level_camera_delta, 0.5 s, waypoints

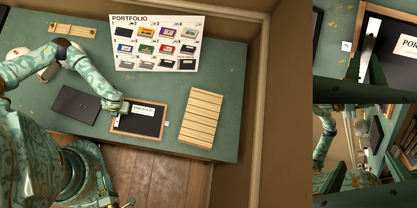R -220 1101 31, -31 17 93, 21 97 -11, 73. L -182 1187 325, 0 100 1, 98 0 -18, 17. Base. Camera 2019, 0 96 29, 100 0 0

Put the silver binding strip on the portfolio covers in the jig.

R500500500501501501500 L499504498500500500484 B500500500
